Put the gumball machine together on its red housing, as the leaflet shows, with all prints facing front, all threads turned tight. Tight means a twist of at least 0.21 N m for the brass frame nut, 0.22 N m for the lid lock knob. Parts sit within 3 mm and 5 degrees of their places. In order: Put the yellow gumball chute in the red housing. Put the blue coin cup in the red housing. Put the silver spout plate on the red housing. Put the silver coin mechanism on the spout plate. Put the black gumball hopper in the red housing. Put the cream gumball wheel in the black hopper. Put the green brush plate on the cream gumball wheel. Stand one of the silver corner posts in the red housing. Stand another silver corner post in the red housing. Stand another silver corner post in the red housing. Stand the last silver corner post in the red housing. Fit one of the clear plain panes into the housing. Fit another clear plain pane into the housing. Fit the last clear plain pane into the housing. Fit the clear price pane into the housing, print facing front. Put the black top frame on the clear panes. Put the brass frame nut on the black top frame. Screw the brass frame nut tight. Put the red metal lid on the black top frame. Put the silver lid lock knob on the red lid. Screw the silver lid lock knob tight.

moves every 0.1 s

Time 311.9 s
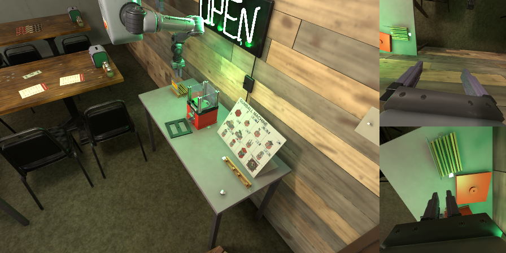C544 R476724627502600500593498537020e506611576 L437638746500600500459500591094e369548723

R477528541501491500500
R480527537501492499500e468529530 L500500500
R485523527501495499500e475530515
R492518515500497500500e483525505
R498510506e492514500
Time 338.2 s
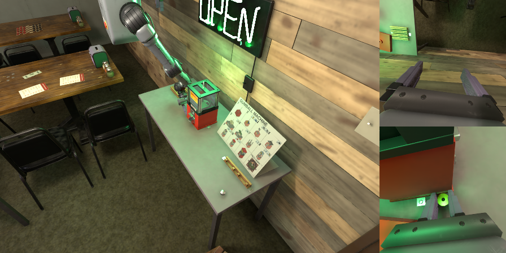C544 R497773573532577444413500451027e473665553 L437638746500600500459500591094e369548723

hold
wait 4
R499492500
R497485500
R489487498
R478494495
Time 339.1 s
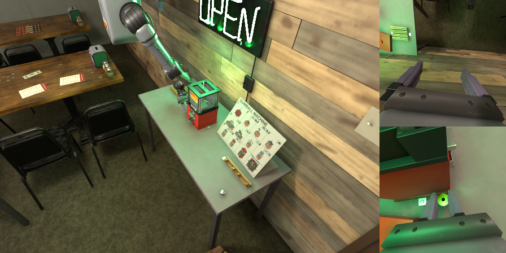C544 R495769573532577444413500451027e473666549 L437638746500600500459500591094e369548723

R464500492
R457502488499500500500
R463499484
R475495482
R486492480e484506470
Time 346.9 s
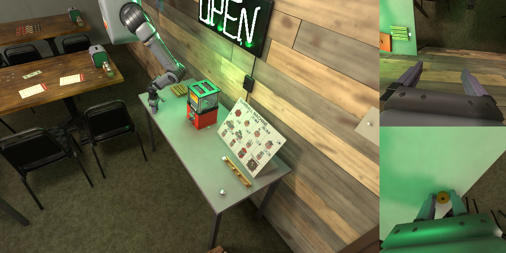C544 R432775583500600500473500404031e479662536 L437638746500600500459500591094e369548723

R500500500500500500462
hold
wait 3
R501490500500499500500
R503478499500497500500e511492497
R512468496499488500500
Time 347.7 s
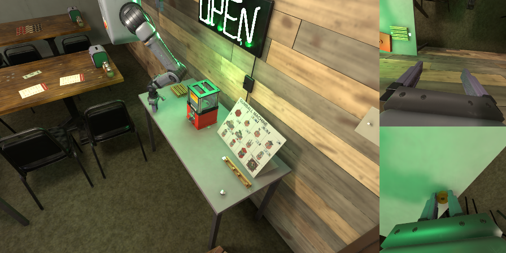C544 R432771582500600500475500403027e482661535 L437638746500600500459500591094e369548723

R520461494499479500500
R529457492500472500500
R533454491500467500500
R536454491499465500500
R536455491499464500500e534456498
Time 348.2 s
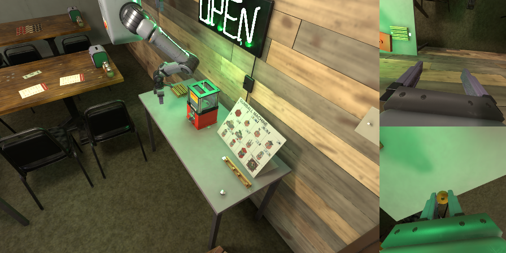C544 R447747578500600500529500404027e499643531 L437638746500600500459500591094e369548723

R537456491499464500500e531453495
R539456491499463500500e527450491
R539456492500463500500
R538455492500462500500
R535454492499460500500
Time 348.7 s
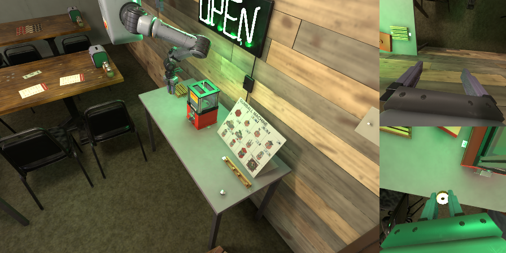C544 R468722573500600501584500446027e513616524 L437638746500600500459500591094e369548723

R533453492499458500500
R534453492500457500500e499461466
R536455491500457500500
R541462489500459500500
R548469489500461500500
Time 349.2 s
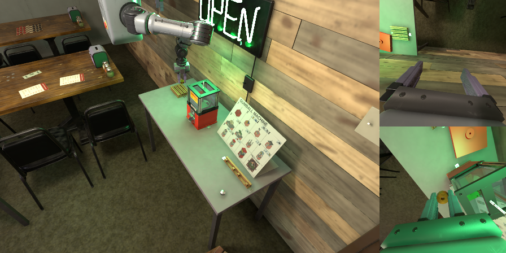C544 R488697568500600501597500524027e512594507 L437638746500600500459500591094e369548723

R552476487499464500500
R553481487499467500500
R552487488500471500500
R546493490500476500500
R532501493500483499500
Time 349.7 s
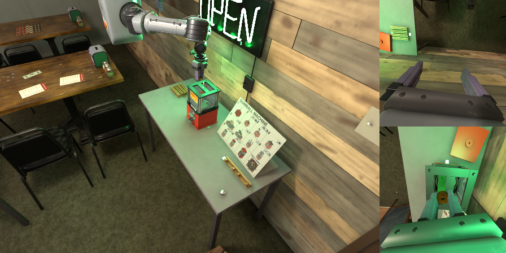C544 R516688561499600500567500574027e506586496 L437638746500600500459500591094e369548723

R519507496500491499500e501499502
R507506498500496500500e501500502
R502502500e500499500
hold
hold
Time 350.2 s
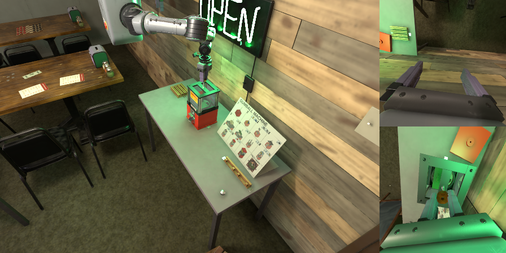C544 R521690560500600500561500580027e507586497 L437638746500600500459500591094e369549722

hold
hold
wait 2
R500503501
R501505501
R501505501
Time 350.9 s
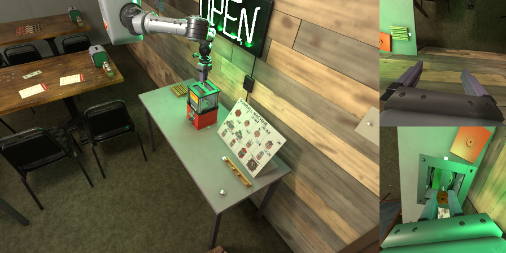C544 R521691560500600500561500580027e507587497 L437638746500600500459500591094e369549722

R500505500
R499505500
R500505500
R500505500
R500505500
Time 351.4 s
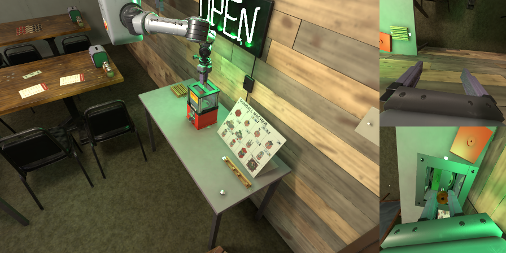C544 R521694560500600500561500580027e507588498 L437638746500600500459500591094e369549722

R500505500
R500505500
R500504500
R500504500
R500505500
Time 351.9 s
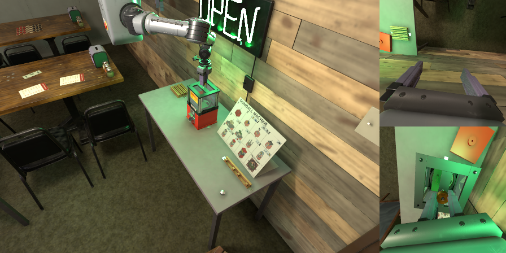C544 R521696561500600500561500580027e508589499 L437638746500600500459500591094e369549722

R500505500
R500505500
R500505500
R500505500
R500505500
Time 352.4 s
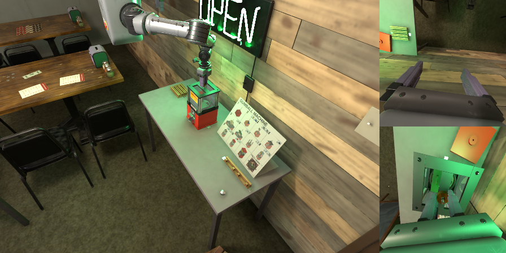C544 R521700560500600500561500579027e508591499 L437638746500600500459500591094e369549722

R500505500
R500505500
R500505500
R500505499
R500505499
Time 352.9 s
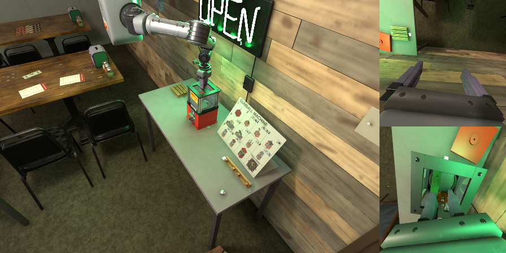C544 R521702561500600500561500580027e509592500 L437638746500600500459500591094e369549722

R500503500
R500500500
hold
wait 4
R500500500500523499500
R500500500500545500500
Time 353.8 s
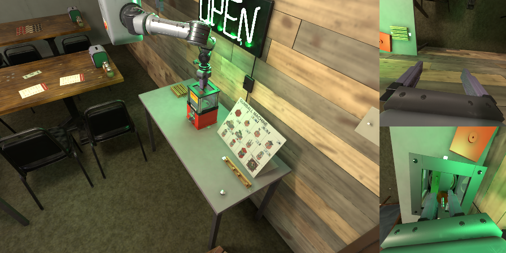C544 R521703560500600500564500577027e509593500 L437638746500600500459500591094e369549722

R500500500500552500500
R500500500500553500500
R500500500500553500500e499504498
R500500500500553500500
R500500500500552500500
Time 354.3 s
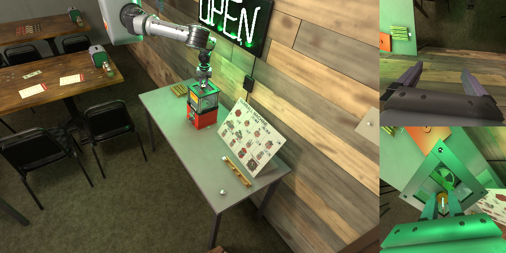C544 R521703561500600500597500477027e508596498 L437638746500600500459500591094e369549722

R499500500500553500500
R499500500500553500500e499502498
R499500500500553500500
R499500500500553500500
R499500500500553500500
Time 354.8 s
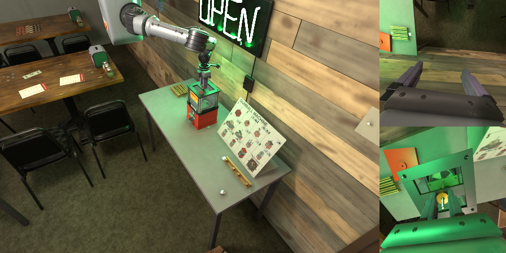C544 R521703560500600500532500405027e507599497 L437638746500600500459500591094e369549722

R499500500500553500500
R499500500500552500500e499504499
R499500500500553500500
R499500501500553500500
R499500501500553500500e499503498
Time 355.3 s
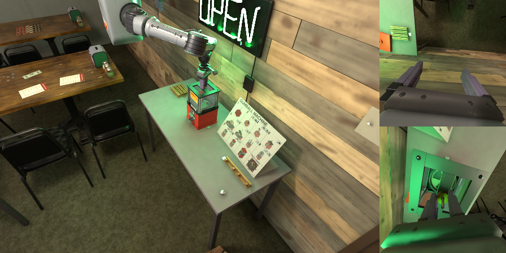C544 R521703560500600500437500423027e506602496 L437638746500600500459500591094e369549722

R499500501501553500500
R499500501501552500500
R499500501500553500500e499503499
R499500501501553500500
R500500501501553500500
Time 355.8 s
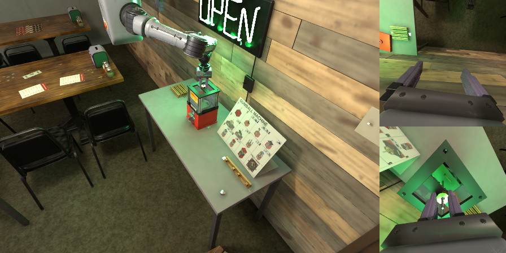C544 R521703560500600500401500513027e505604495 L437638746500600500459500591094e369549722

R500500501500553500500
R500500501500553500500e500501500
R500500501501553500500
R500500501500553500500
R500500501500553500500
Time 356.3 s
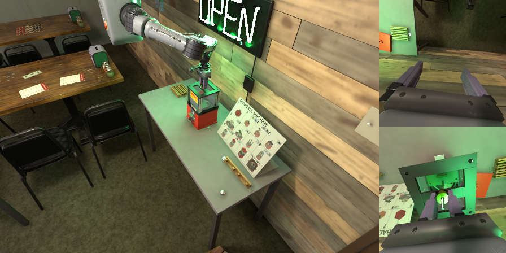C544 R521703560500600500459500591027e504606495 L437638746500600500459500591094e369549722

R500500501501549500500
R500500501500530500500
R500500500500511500500
hold
hold
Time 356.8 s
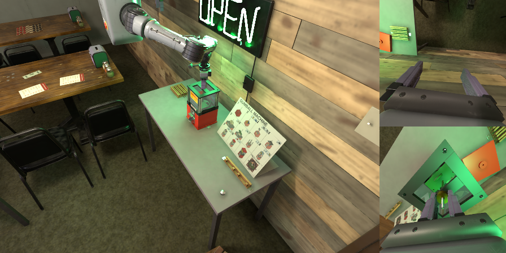C544 R521703560500600500505500600027e504608495 L437638746500600500459500591094e369549722

R500500500500499500513
hold
hold
hold
hold
hold
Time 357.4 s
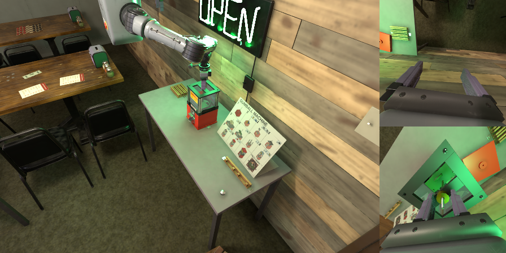C544 R521703560500600500505500600040e504608495 L437638746500600500459500591094e369549722

R500500500500497500500
R500500500500477500500e502494501
R500500501500456500500
R501500500500448500500
R500500500500447500500
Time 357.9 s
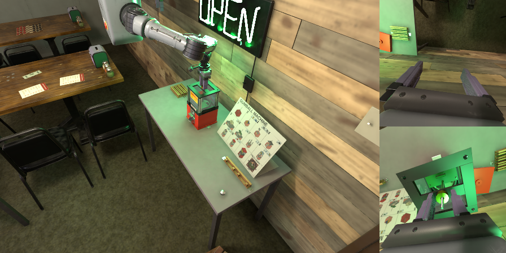C544 R521703560500600500452500588040e505606495 L437638746500600500459500591094e369549722

R500499500500446500500
R500500500500446500500e502493501
R500500500500446500500
R500500500500446500500
R500500500500446500500
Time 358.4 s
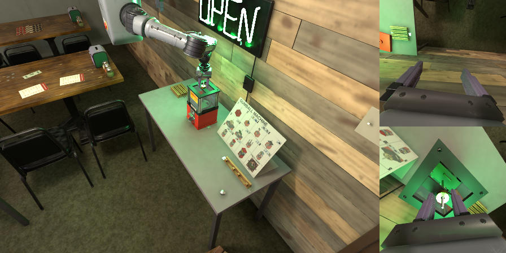C544 R521703560500600500401500514040e505604496 L437638746500600500459500591094e369549722

R500500500500446500500
R500500500500446500500e502494502
R500500500500446500500
R500500500500446500500
R500500500500446500500
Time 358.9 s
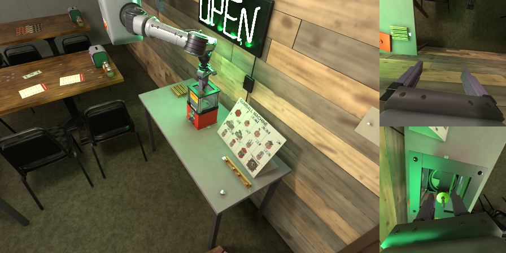C544 R521703561500600500446500416040e506602496 L437638746500600500459500591094e369549722

R500500500500446500500e502494502
R500500500500446500500
R500500499500446500500
R500500500500446500500e502494503
R500500500500447500500
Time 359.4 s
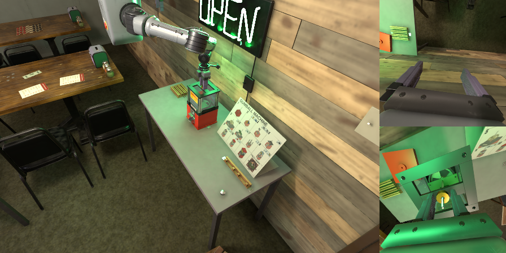C544 R521703560500600500546500411040e507599498 L437638746500600500459500591094e369549722

R500500500500446500500
R500500499500446500500e502493503
R500500500500446500500
R500499500500446500500
R500500500500447500481
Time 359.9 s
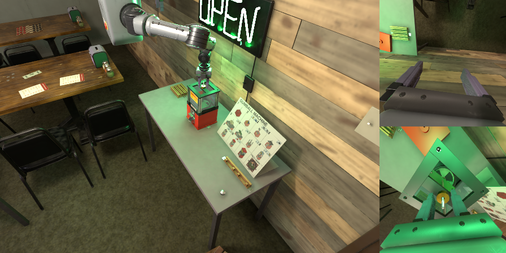C544 R521703560500600499599500484040e508596499 L437638746500600500459500591094e369549722

R500500500500446501500
R500500500500450501500e502493504
R500500501501469500500
R500500500
R500500500500499500500
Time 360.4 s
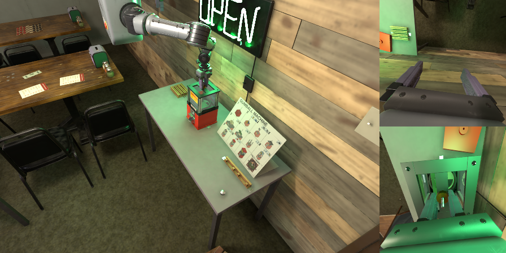C544 R521703560500600500581500558028e508594500 L437638746500600500459500591094e369549722

hold
R500500500500500500490
hold
R500500500500504500500
R500500500500523500500
R500500500500543500500
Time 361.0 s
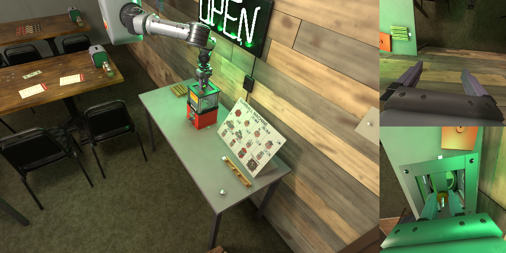C544 R521703560500600500589500546028e508594499 L437638746500600500459500591094e369549722

R500500500500552500500
R500500500500554500500e499505499
R500500500500554500500
R500500500500554500500
R500500500500554500500e499504499
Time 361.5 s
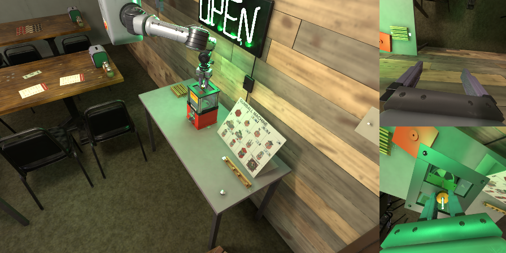C544 R521703560500600500586500448028e507598498 L437638746500600500459500591094e369549722

R499500500500554500500
R499500500500554500500
R499500500500554500500
R499500500500554500500e499504499
R499500500500554500500
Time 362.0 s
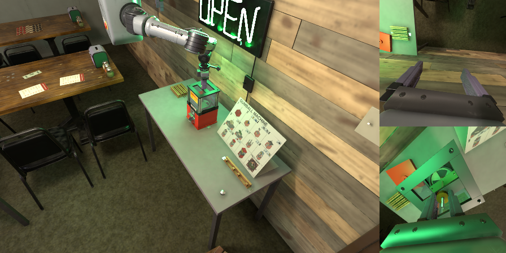C544 R521703560500600500509500400028e507600497 L437638746500600500459500591094e369549722

R499500500500554500500
R499500500500554500500
R499500500500554500500e499503499
R499500501500554500500
R499500501500554500500
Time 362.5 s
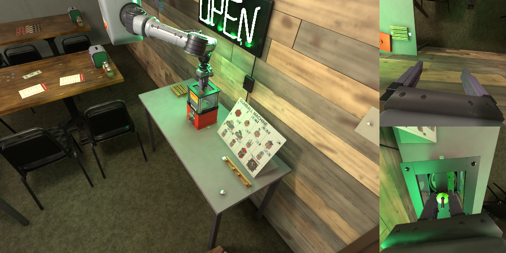C544 R521703560500600500419500441028e506603496 L437638746500600500459500591094e369549722

R499500501501554500500
R499500501501554500500e499501499
R500500501500554500500
R500500501500554500500
R500500501500554500500
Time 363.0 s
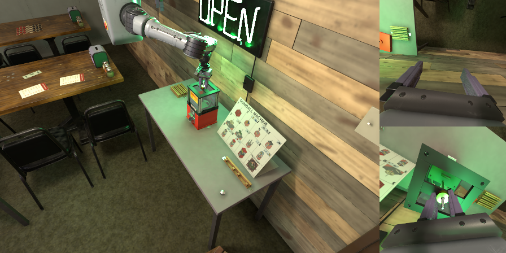C544 R521703560500600500408500540028e505605495 L437638746500600500459500591094e369549722

R500500501500554500500
R500500501500554500500
R500500501500554500500e499502498
R500500501500550500500
R500500500500531500500
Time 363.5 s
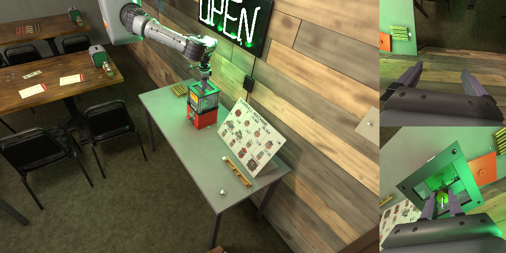C544 R521703560500600500486500599028e504608495 L437638746500600500459500591094e369549722

R500500500500511500500
hold
hold
R500500501500500500512
hold
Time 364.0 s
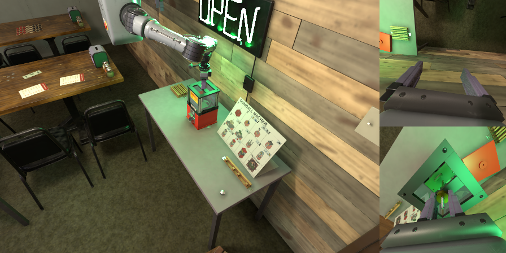C544 R521703560500600500505500600029e504608495 L437638746500600500459500591094e369549722

hold
hold
R500500499500496500500
R500500499500477500500
R500500500500456500500e502494501
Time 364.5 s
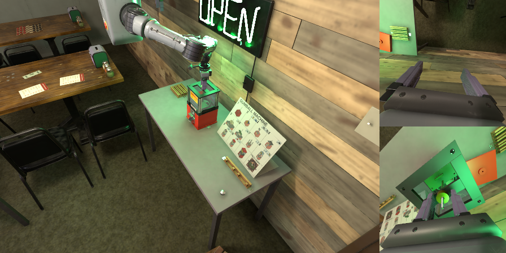C544 R521703560500600500480500598040e504608495 L437638746500600500459500591094e369549722

R500500500500447500500
R500500500500446500500
R500500500500446500500
R500500500500446500500
R500500500500446500500e502493501
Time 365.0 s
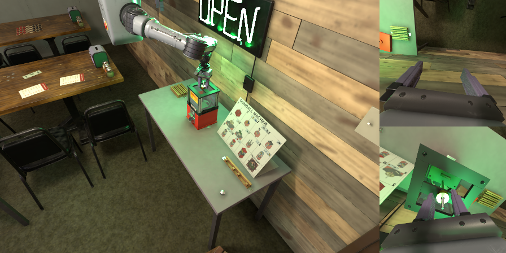C544 R521703560500600500406500533040e505606495 L437638746500600500459500591094e369549722

R500500500500446500500
R500500500500447500500
R499500500500447500500
R500500500500446500500e502493501
R501500500500446500500
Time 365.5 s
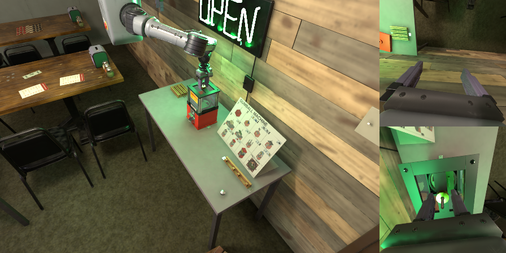C544 R521703560500600500423500436040e506603496 L437638746500600500459500591094e369549722

R500500500500446500500
R500500500500446500500
R500500500500446500500
R500500500500446500500e502493502
R500500500500446500500
